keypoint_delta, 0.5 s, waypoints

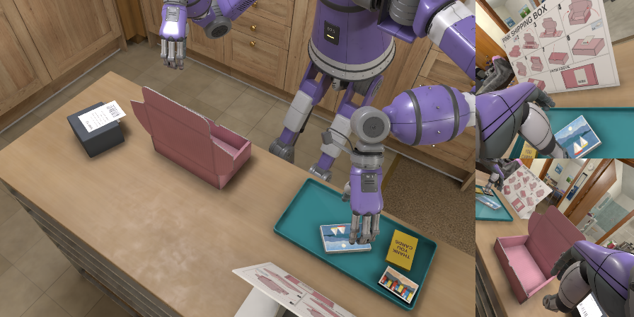R -155 652 854, -1 99 -10, -11 -11 -99, 36, tips 15 21 124, 21 73 125, 4 72 125, -13 73 121. L 253 758 425, 0 100 0, -2 0 100, 92, tips 15 7 125, 21 -100 125, 4 -100 126, -13 -101 122. Base. Camera 864, 0 79 62, 100 0 0

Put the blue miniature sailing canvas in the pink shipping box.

R500500500t501500499i500501500m500500500r500500500 L503531495497499497507500506t500500500i500500500m500500500r500500500 B500500500
